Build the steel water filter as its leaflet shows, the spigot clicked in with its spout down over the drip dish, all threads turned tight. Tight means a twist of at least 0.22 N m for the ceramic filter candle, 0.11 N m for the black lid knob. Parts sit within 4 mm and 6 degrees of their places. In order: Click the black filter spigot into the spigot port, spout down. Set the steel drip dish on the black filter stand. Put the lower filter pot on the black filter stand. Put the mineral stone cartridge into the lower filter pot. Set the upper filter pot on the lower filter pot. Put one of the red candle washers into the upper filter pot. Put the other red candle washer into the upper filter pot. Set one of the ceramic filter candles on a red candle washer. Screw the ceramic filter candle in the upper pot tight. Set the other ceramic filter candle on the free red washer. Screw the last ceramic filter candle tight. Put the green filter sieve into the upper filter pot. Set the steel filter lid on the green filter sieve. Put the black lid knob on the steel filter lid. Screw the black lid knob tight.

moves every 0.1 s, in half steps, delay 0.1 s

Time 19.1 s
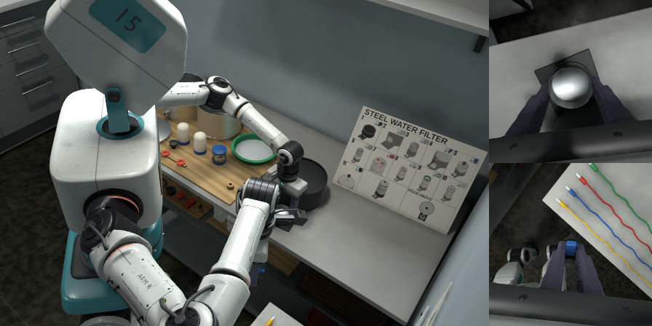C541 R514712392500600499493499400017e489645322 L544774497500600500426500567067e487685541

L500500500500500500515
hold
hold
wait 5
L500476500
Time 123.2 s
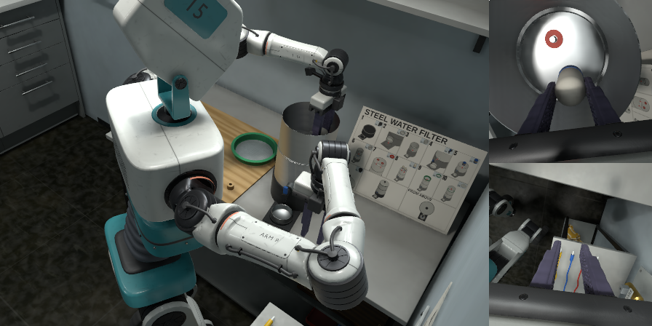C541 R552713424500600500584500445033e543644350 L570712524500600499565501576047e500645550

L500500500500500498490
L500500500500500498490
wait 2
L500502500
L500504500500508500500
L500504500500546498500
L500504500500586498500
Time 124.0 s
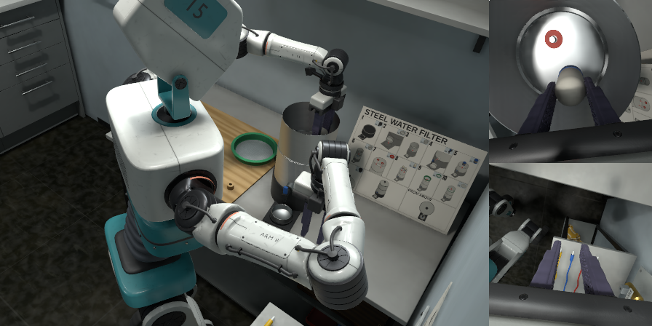C541 R552713424500600500584500445033e543643350 L570713524500600499567501574046e500645550

L502504500500604498500
L502504500500608498500
L502504500500608498500
L500504500498608498500
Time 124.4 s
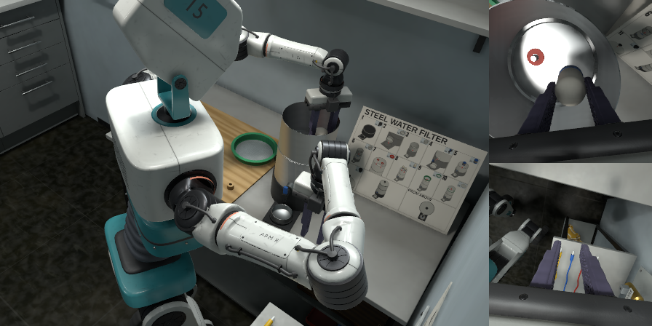C541 R552713424500600500584500446033e543644350 L570713524499600500599501511046e500647550

L500504500498610498500
L502504500498610498500
L502504500498608498500
L500504500498608498500
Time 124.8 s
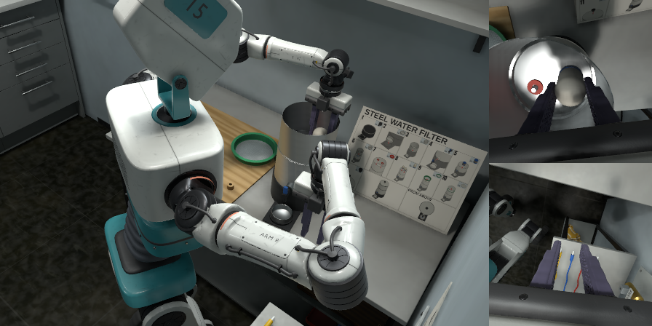C541 R552713424500600500584500445033e543644350 L570713524499600500575501434046e500649550

L500504500498608498500
L500504500498608500500
L500504500498608500500e497502503
L500504500498608500500
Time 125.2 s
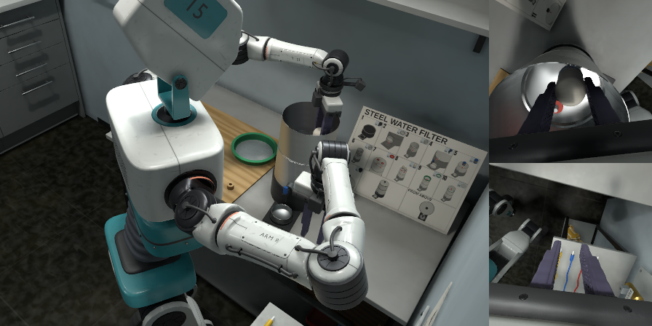C541 R552713424500600500584500446033e543644350 L570713524500600501492501400046e500650551

L500504500498608500500
L500504500498608500500
L500504500498608500500
L500504500498608502500
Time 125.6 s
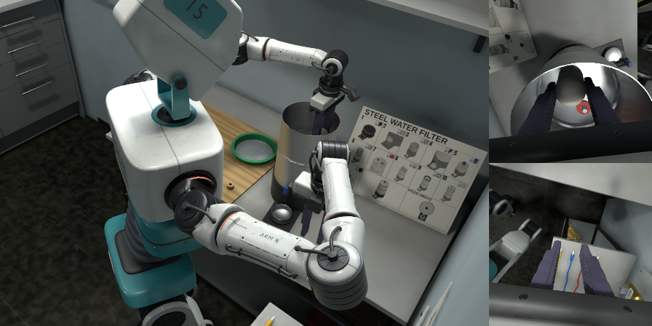C541 R552713424500600500584500445033e543644350 L570713524500600501429501430046e500651551

L500504500498608502500
L500504500498608502500
L500504500498608502500
L500504502498608502500
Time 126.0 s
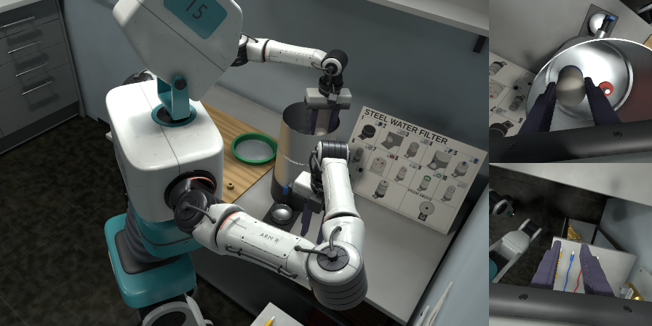C541 R552713424500600500584500446033e543644350 L570713524501600500400501505046e500653552

L500504500500608502500
L500504500500608502500
L500504502500610500500
L500504500500608500500
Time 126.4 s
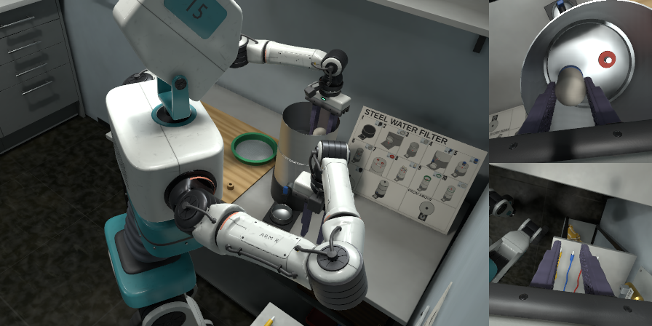C541 R552713424500600500584500446033e543644350 L570713524501600500436501577046e501654552

L500504500500608500500
L500504500500600500500
L500504500500562500500
L500504500500522500500
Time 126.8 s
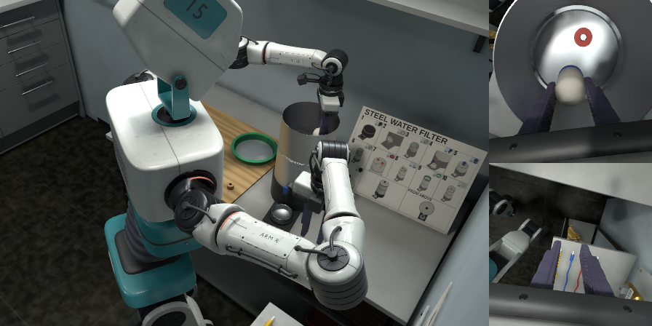C541 R552713424500600500584500446033e543644350 L570713524500600499516501599046e501655552

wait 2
L500502500500500500510
L500500500
hold
L500500500500492500500
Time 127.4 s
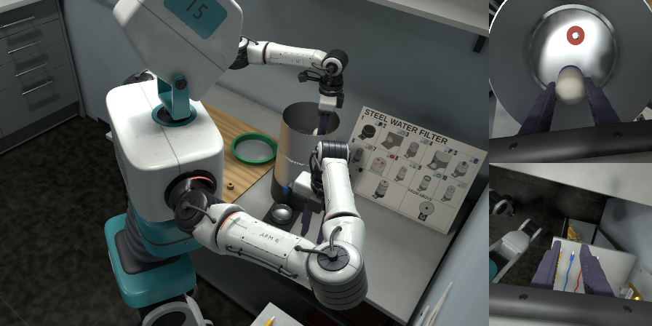C541 R552713424500600500584500446033e543644350 L570713524500600499520501598046e501655552

L500500500500456500500
L500500500500416500500
L500500500500398500500e498486500
L500500500500394502500
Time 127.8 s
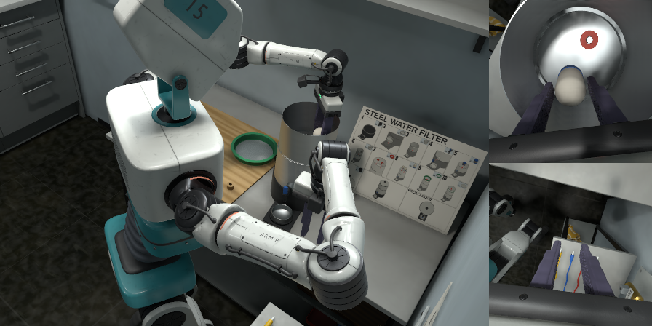C541 R552713424500600500584500445033e543644350 L570713524500600499477501597056e501655552

L502498500500394502500
L500500500500394500500
L502500500500394500500
L502500502500394500500
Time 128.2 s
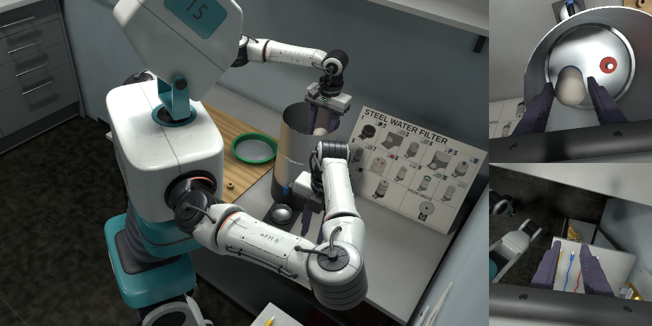C541 R552713424500600500584500445033e543644350 L570713524500600500413500549056e501653551

L500500500500394500500
L500500500500394500500
L500500500500394500500
L500500500500394500500
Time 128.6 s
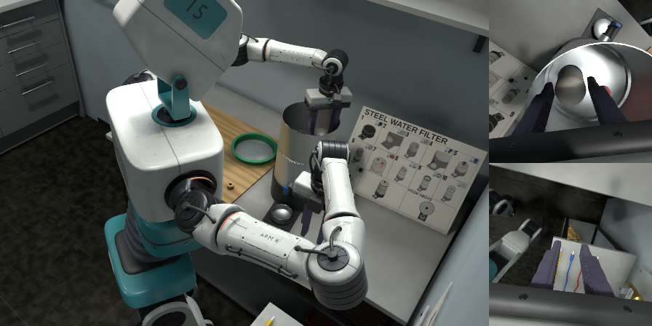C541 R552713424500600500584500446033e543644350 L570713524500600500404500471056e501652551

L500500500500394500500
L500500500500394500500
L500500500500396500500
L500500500498396500500
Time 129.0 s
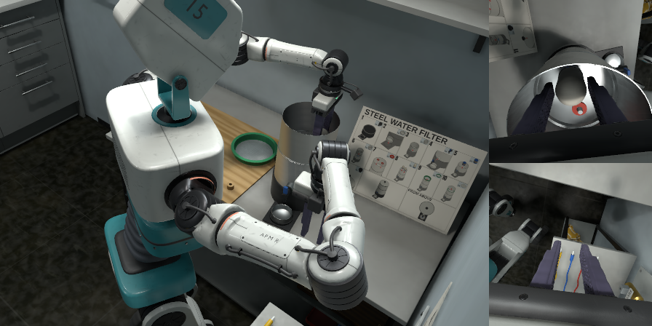C541 R552713424500600500584500446033e543644350 L570713524500600500456500410056e500651551

L500500500498394500500
L500500500500402500500
L500500500500440500500
L500500498500480500500
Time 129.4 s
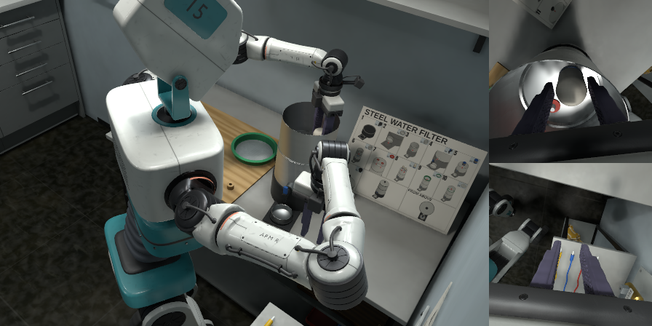C541 R552713424500600500584500446033e543644350 L570713524500600499528499404056e500650551

L500500500
hold
L500500500500500500460
L500500500500500500460
L500500500500500500460
hold
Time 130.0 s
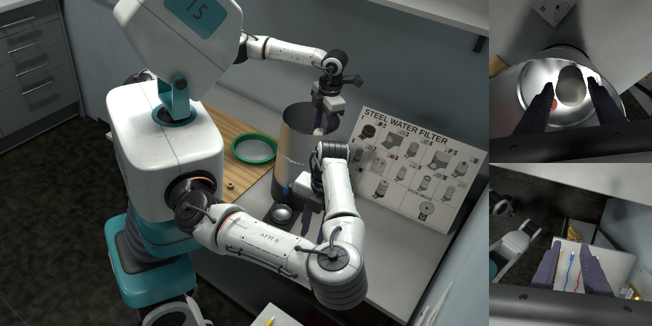C541 R552713424500600500584500446033e543644350 L570713524500600499532499405056e500650551

L500500500500500500460
L500500500500500500490
L500500500500500500490
L500500500500500500490
L500502500
L500510500
L500518500500508500500
L500520500500546500500
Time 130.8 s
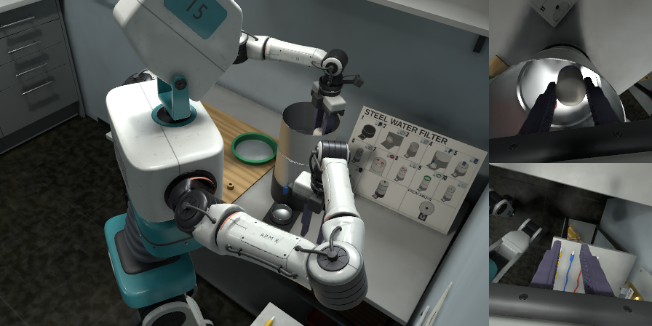C541 R552713424500600500584500445033e543644350 L570713524500600499531499405046e500650551

L500520500500586500500
L500520500500604500500e499508504
L500520500500608500500
L500520502500608500500
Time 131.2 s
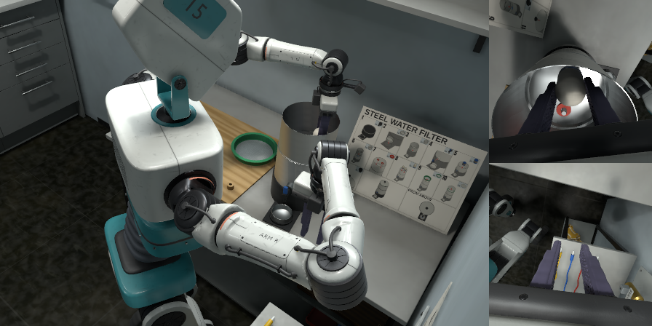C541 R552713424500600500584500446033e543644350 L570713524500600499478499402046e500651551

L500520502500608498500
L500520502500608498500
L500520502500604498500
L500520502500584498500
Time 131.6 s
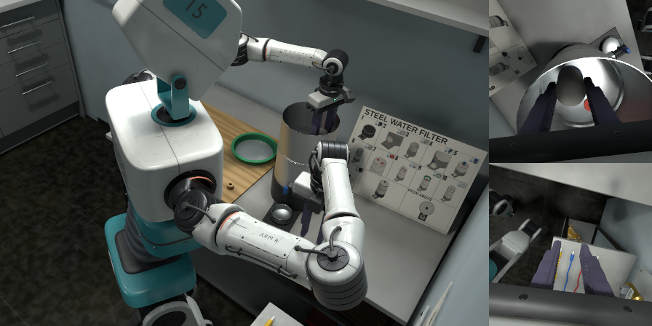C541 R552713424500600500584500446033e543643350 L570713524500600499414499449046e501652551

L500520500500562498500
L500520500500544498500
L500520502500530498500
L500520502500516498500
